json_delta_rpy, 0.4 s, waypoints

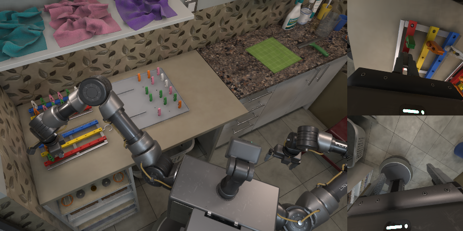R 387 -243 882, 0 0 -100, 0 -100 0, 110. L 38 729 913, 0 0 -100, 63 78 0, 11. Base. Camera -297 114 1977, 56 16 -81, 34 -94 6

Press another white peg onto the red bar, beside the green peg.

{"right": {"position": {"x": 0.1, "y": -0.8, "z": -0.6}}, "left": {"position": {"x": 0.5, "y": -0.8, "z": -2.1}, "rotation": {"roll": 0.1, "pitch": -0.1, "yaw": 0.0}, "grip": 0.27}}
